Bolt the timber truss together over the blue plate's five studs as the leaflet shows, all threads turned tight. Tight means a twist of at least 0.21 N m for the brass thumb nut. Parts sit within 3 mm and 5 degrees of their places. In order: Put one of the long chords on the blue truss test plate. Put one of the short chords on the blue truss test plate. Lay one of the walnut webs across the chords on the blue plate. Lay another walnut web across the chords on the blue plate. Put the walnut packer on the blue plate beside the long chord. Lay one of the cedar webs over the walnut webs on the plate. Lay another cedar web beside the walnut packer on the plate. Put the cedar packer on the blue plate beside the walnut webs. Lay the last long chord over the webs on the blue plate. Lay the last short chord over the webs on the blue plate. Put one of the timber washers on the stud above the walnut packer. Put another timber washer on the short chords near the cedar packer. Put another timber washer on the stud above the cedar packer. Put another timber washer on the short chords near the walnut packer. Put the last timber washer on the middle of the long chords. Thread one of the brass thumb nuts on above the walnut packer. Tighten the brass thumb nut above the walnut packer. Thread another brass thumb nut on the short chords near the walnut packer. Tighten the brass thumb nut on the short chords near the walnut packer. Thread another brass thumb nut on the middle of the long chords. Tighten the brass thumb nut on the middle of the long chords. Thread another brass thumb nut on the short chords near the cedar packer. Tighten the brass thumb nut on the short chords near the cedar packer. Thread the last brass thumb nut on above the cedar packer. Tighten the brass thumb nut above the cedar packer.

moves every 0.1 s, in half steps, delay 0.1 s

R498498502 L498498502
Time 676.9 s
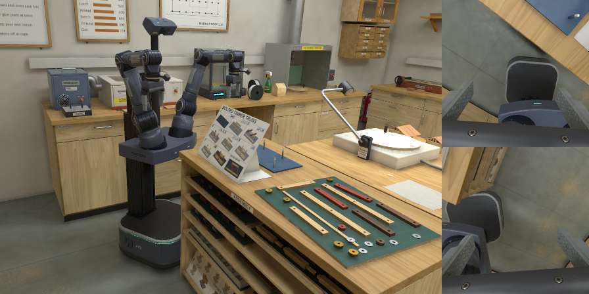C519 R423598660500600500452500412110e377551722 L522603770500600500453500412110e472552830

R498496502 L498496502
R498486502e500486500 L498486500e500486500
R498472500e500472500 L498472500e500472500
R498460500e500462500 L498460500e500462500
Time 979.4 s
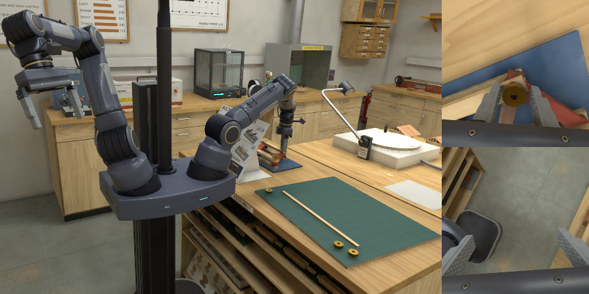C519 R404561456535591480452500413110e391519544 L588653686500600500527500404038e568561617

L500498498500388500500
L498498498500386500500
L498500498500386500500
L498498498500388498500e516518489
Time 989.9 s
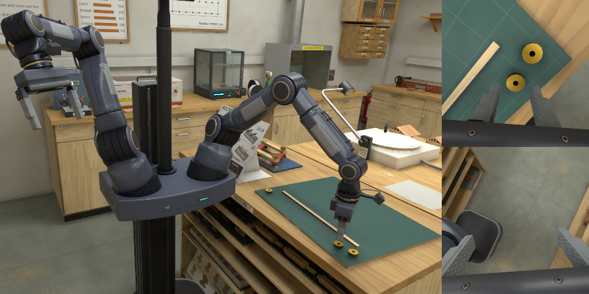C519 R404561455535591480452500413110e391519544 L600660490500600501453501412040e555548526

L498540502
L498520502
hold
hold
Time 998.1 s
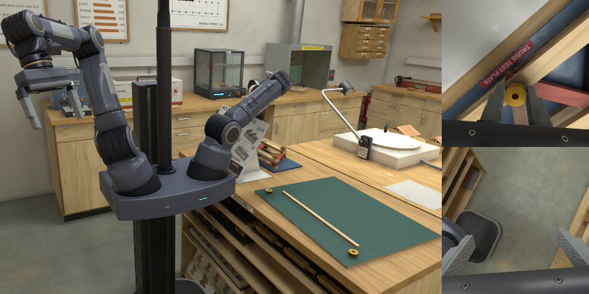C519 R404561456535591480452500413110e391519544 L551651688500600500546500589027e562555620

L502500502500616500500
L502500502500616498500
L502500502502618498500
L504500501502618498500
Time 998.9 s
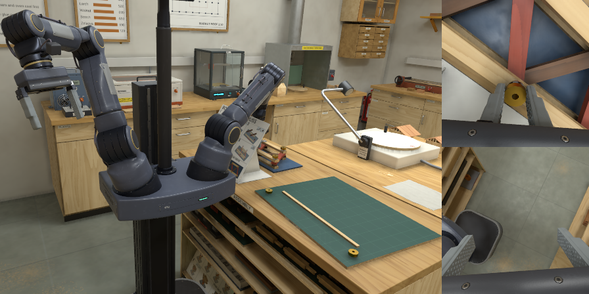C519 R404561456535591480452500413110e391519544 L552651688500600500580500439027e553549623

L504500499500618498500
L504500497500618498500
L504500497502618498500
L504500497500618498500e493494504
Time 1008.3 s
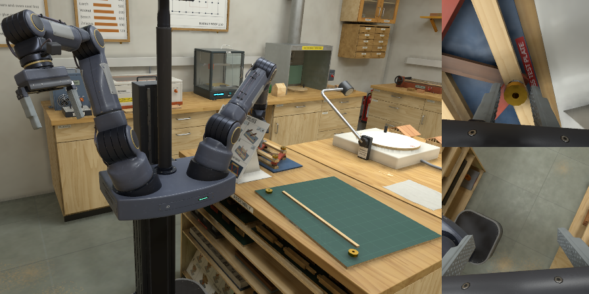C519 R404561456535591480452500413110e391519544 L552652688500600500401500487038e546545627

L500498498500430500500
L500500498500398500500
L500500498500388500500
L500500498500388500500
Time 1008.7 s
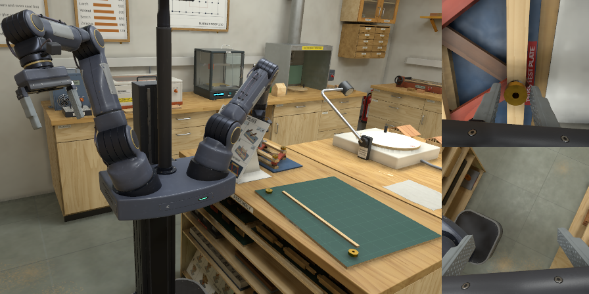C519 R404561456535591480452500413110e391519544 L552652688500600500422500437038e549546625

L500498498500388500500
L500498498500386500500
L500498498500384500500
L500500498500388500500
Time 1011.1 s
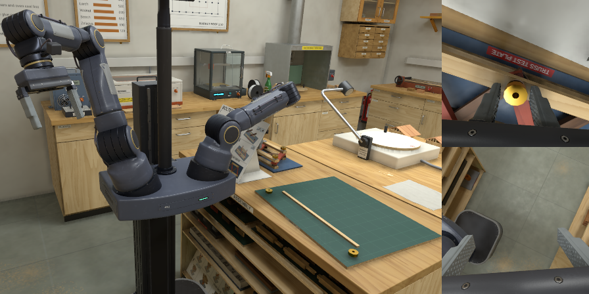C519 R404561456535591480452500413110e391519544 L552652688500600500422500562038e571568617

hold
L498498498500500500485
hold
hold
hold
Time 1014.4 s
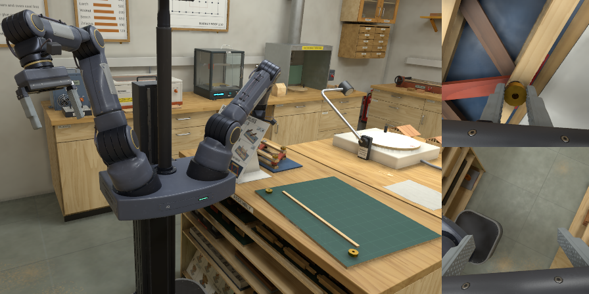C519 R404561456535591480452500413110e391519544 L552652688500600500424500434027e549546625

L500498498500604498500e485494507
L500498498500562498500
L500498498500524500500
hold
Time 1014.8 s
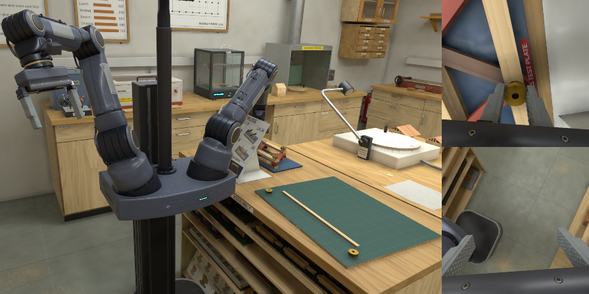C519 R404561456535591480452500413110e391519544 L552652688500600500402500479027e547545626

hold
L500498498502498500511
hold
L500498498500500500500
hold
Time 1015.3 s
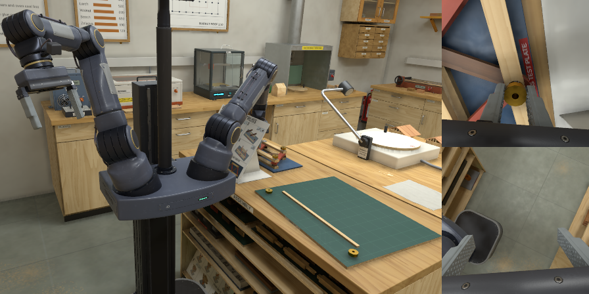C519 R404561456535591480452500413110e391519544 L552652688500600500402500478027e547545626

hold
hold
L500498500500492500500
L500498500500452500500
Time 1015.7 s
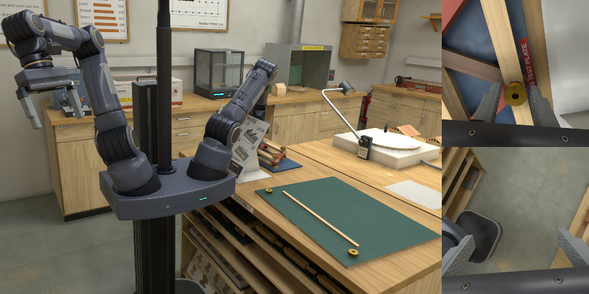C519 R404561456535591480452500413110e391519544 L552652688500600500402500478038e547545626

L500500498500412500500
L500500498500394500500
L500500498500386500500
L500498498500388500500
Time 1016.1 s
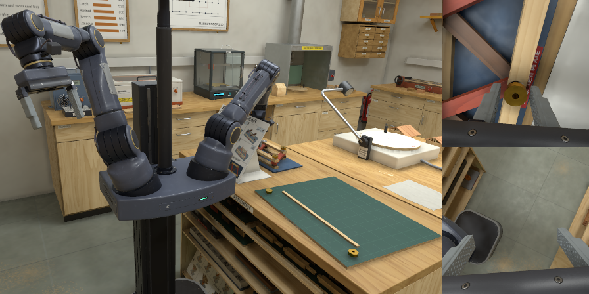C519 R404561456535591480452500413110e391519544 L552652688500600500436500423038e551547625

L500498498500388500500
L500498498500388500500
L500500498500388500500
L500500498498386500500
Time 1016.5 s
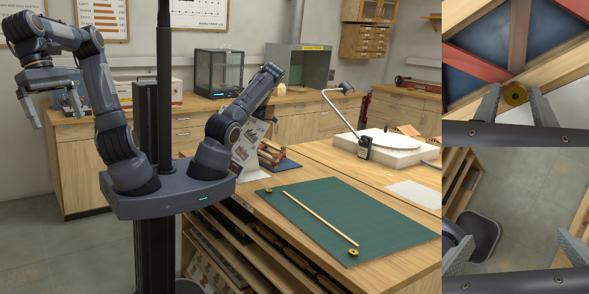C519 R404561456535591480452500413110e391519544 L552652688500600500515500401038e555550623

L498498498498388500500
L498498500500388500500
L500500498500388500500
L500500498500386500500e525522491
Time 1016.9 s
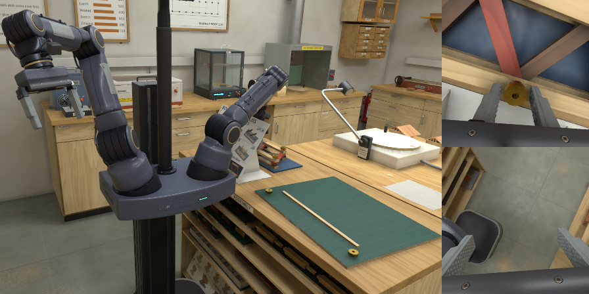C519 R404561456535591480452500413110e391519544 L552652688500600500584500446038e560553621

L500498498500388500500
L500498498500388500500
L498498498500386500500
L498498500500386500500
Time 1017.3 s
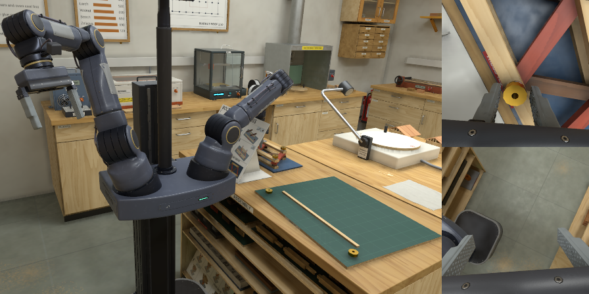C519 R404561456535591480452500413110e391519544 L552652688500600500596500527038e564557619

L500500500500388500500
L500500498500388500500
L500498498500390500500e519524492
L500498498500386500500
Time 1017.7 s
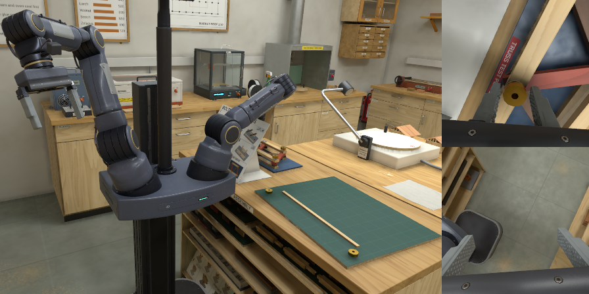C519 R404561456535591480452500413110e391519544 L552652688500600500544500590038e568562618

L500500498500388500500
L498500498500388500500
L500498500500390500500
L500498498500390500500e513522495
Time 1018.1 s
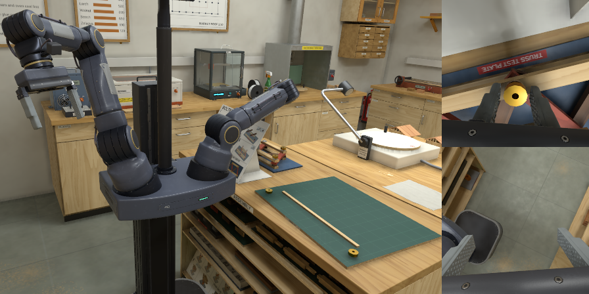C519 R404561456535591480452500413110e391519544 L552652688500600500462500592038e571566617

L500498498500394500500
L498500498500432500500
hold
hold
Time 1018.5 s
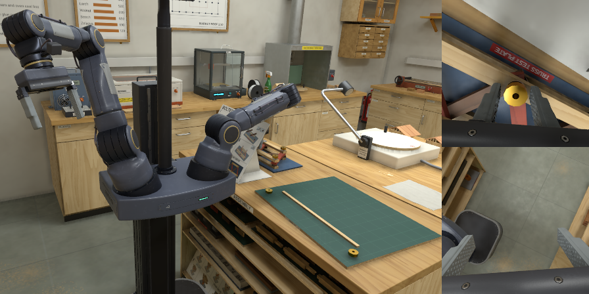C519 R404561456535591480452500413110e391519544 L552652688500600500416500554038e572569617

L500498498
L500498498500500500485
hold
hold
hold
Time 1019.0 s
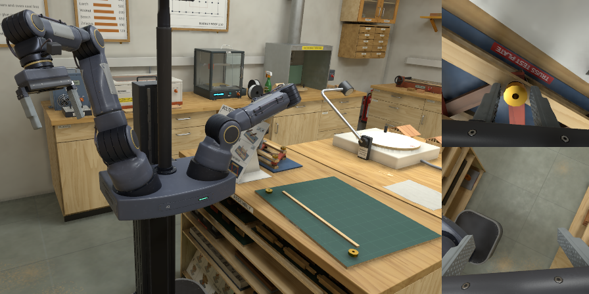C519 R404561456535591480452500413110e391519544 L552652688500600500416500554027e572569616

hold
hold
L500498498500508500494
L500498498500548498500
L500498498500590498500e493486504
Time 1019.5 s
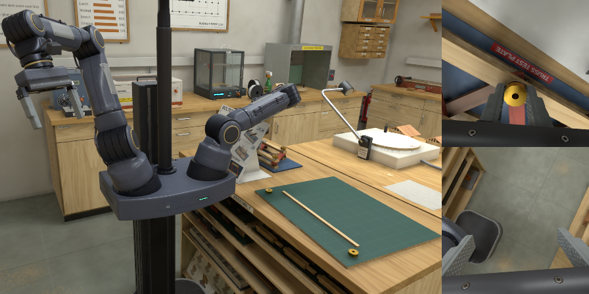C519 R404561456535591480452500413110e391519544 L552652688500600500420500560027e572568617

L500498500502610500500
L500498498502612498500
L500498498500612498500
L500498498500616500500
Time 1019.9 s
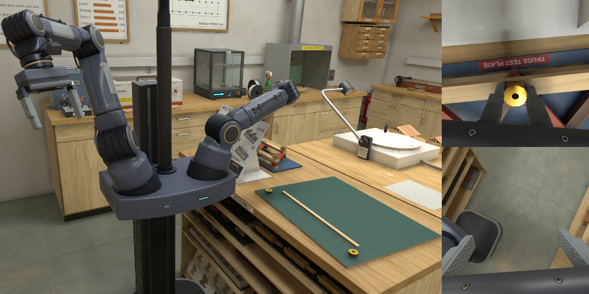C519 R404561456535591480452500413110e391519544 L552652688500600500487500599027e569563618

L500498498500618500500e487482505
L500498498500614500500
L500498498500616500500
L500498498500616500500
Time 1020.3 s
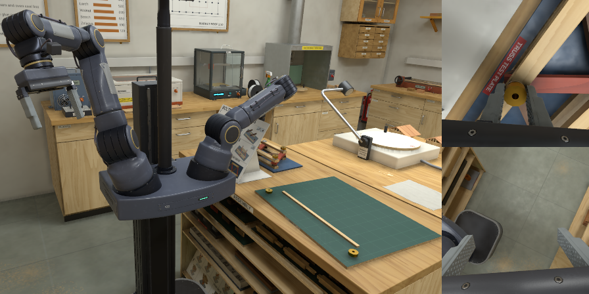C519 R404561456535591480452500413110e391519544 L552653688500600500568500574027e566559619

L500498498502614498500
L500498498502612498500
L500498498500612500500e485486505
L500498498500616500500
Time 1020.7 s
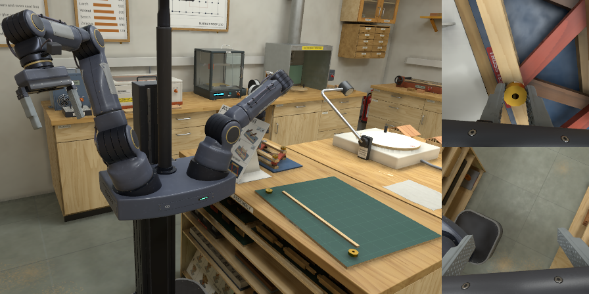C519 R404561456535591480452500413110e391519544 L552653688500600500600500498027e562555620

L500498498500616500500
L500498498500616500500
L500498498500616500500
L500498498500616498500
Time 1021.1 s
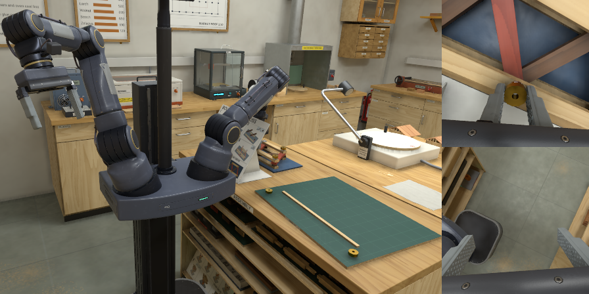C519 R404561456535591480452500413110e391519544 L552653688500600500563500422027e557551622

L500498498500614498500
L500498498502614498500
L500498498502612498500e483488507
L500498498500614500500
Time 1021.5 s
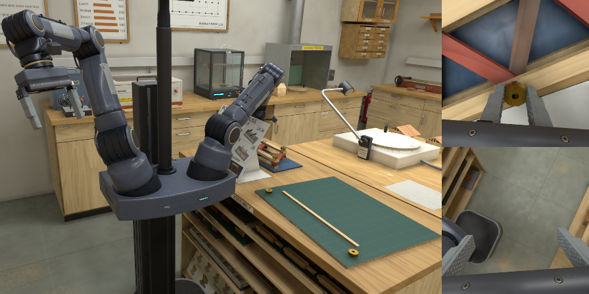C519 R404561456535591480452500413110e391519544 L552653688500600500483500402027e553548624

L500498498500614500500
L500498498502616500500
L500498498502616500500
L500498498502606500500
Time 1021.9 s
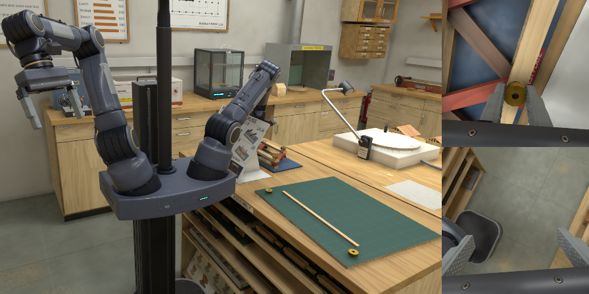C519 R404561456535591480452500413110e391519544 L552653688500600500414500449027e548546626

L500498498500568500500
L500498498500526498500
hold
hold
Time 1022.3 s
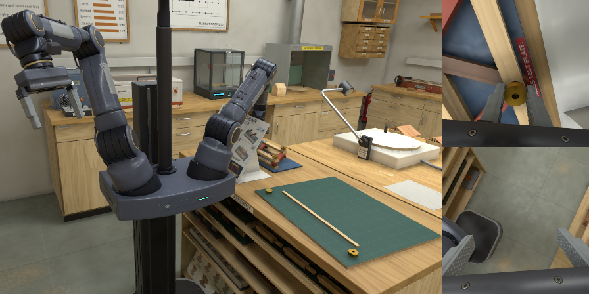C519 R404561456535591480452500413110e391519544 L552653688500600500401500488027e546545627

L500498498500500500511
hold
hold
hold
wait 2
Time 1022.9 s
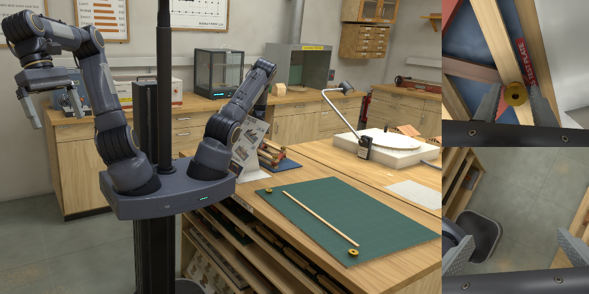C519 R404561456535591480452500413110e391519544 L552653688500600500401500488038e546545627

L500498500500492500500
L500498500500452500500
L500500498500410500500
L500500498500390500500
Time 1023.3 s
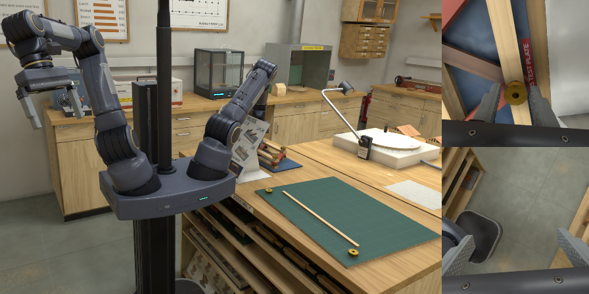C519 R404561456535591480452500413110e391519544 L552653688500600500411500455038e548546626

L500498498500386500500
L500498498500388500500
L500500498500386500500
L500500498500388500500
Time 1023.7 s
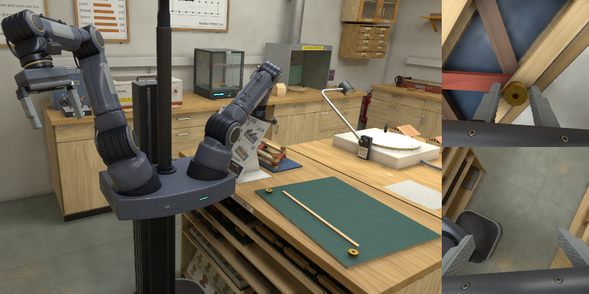C519 R404561456535591480452500413110e391519544 L552653688500600500475500403038e553548624

L500498498500388500500e526518489
L500498498498388500500
L500498498498386500500
L498498500500386500500
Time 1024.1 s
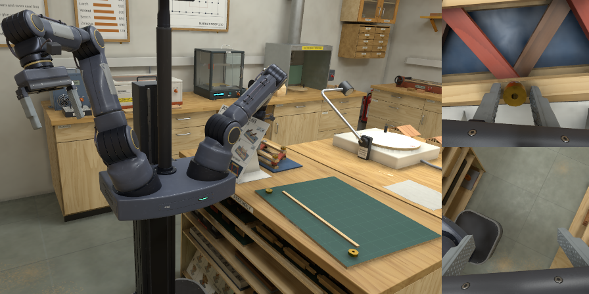C519 R404561456535591480452500413110e391519544 L552653688500600500555500417038e558552622

L500500498500386500500
L500500498500388500500
L500498498500386500500
L500498498500386500500
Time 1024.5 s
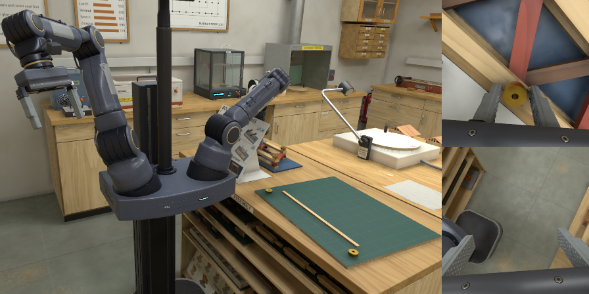C519 R404561456535591480452500413110e391519544 L552653688500600500599500487038e562555620

L498500498500388500500
L500500498500386500500e521524494
L500498500498388500500
L500498500500388500500
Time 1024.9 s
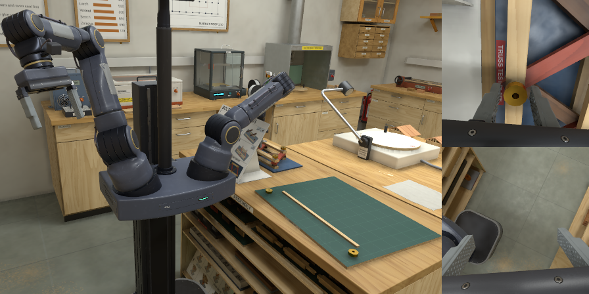C519 R404561456535591480452500413110e391519544 L552653688500600500576500565038e566560619

L498498498500388500500
L498498498500388500500
L500500500500388500500e517524494
L500500498500388500500
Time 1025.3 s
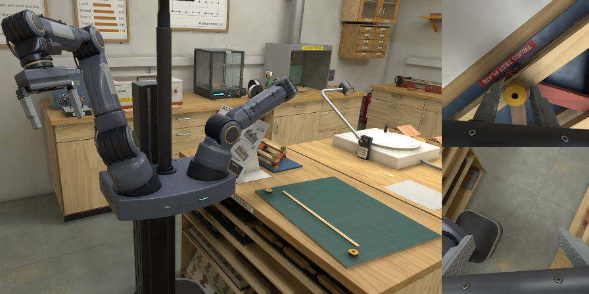C519 R404561456535591480452500413110e391519544 L552653688500600500501500600038e569564618

L500498498500390500500
L500498498500388500500
L500498498500394500500e513524495
L498500498500434500500
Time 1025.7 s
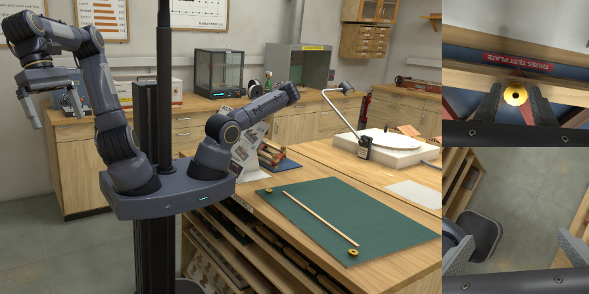C519 R404561456535591480452500413110e391519544 L552653688500600500428500569038e572568617

hold
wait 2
L500498498500500500485
hold
hold
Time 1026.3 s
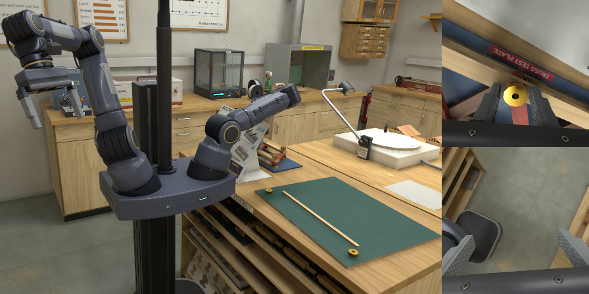C519 R404561456535591480452500413110e391519544 L552653688500600500421500561038e572569617

hold
hold
hold
L500498498500526500500
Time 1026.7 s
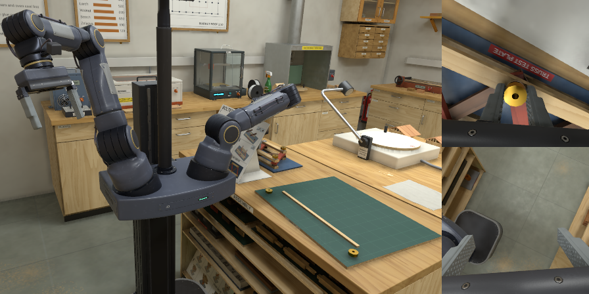C519 R404561456535591480452500413110e391519544 L552653688500600500421500561027e572569617

L500498498500570500494
L500498498500600498500
L500498498502610498500
L500498498502612498500e489482504
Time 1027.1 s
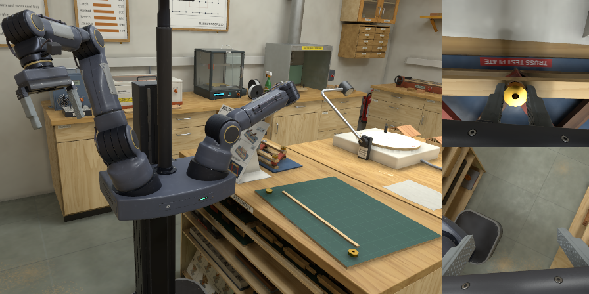C519 R404561456535591480452500413110e391519544 L552653688500600500473500596027e570565617

L500498498500612500500
L500498498500612500500
L500498498500610500500
L500498498500612500500
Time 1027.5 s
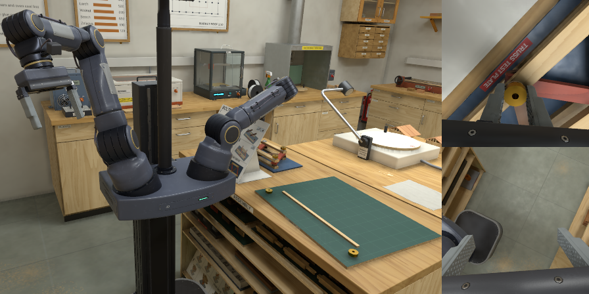C519 R404561456535591480452500413110e391519544 L552653688500600500553500585027e567561619

L500498498502614500500
L500498498502614498500
L500498498500612498500e485484507
L500498498500612500500
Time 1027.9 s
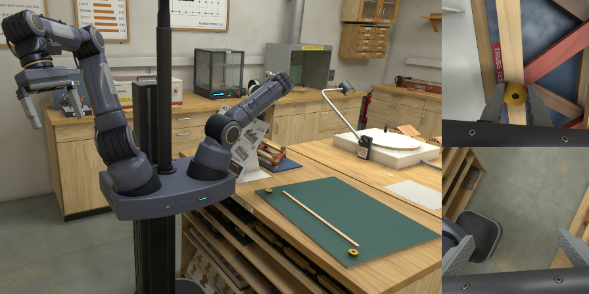C519 R404561456535591480452500413110e391519544 L552653688500600500599500516027e563557620

L500498498500610500500
L500498498500610500500
L500498498500614500500
L500498498502614498500
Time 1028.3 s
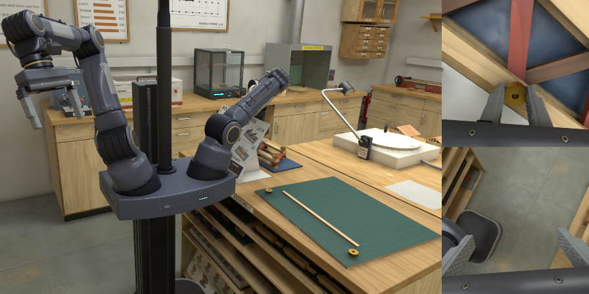C519 R404561456535591480452500413110e391519544 L552653688500600500578500438027e559553622

L500498498502610498500
L500498498500612500500
L500498498500614500500
L500498498500614500500
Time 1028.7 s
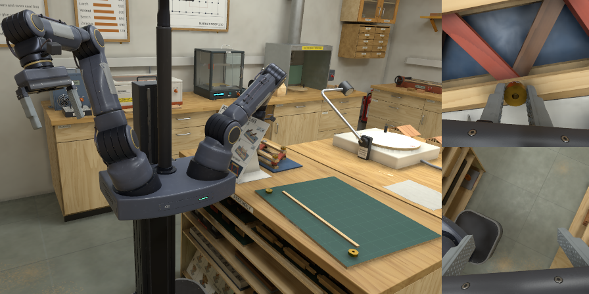C519 R404561456535591480452500413110e391519544 L552653688500600500507500400029e554549624

L500498498500612500500e483490506
L500498500502614500490
L500498498500616500500
L500498500500590498500
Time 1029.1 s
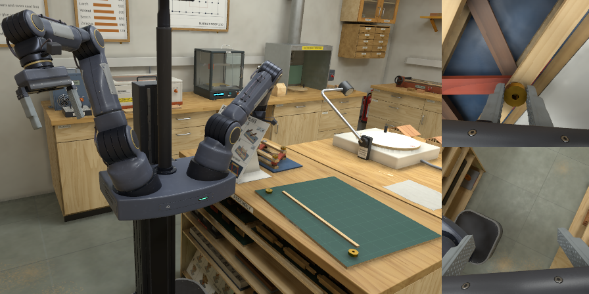C519 R404561456535591480452500413110e391519544 L552653688500600500431500428029e550547625

L500498500502544498500
L500498500502512500490
L500498498500502500490
hold
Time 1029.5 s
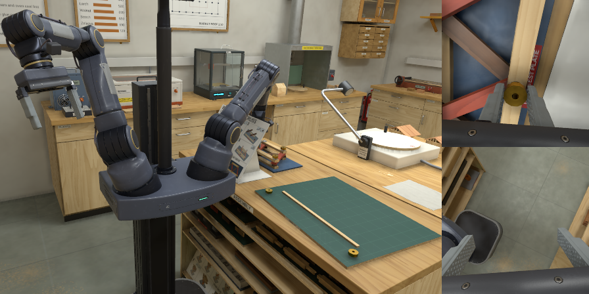C519 R404561456535591480452500413110e391519544 L552653688500600500419500442029e549547626

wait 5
L500498498500500500511
hold
hold
hold
hold
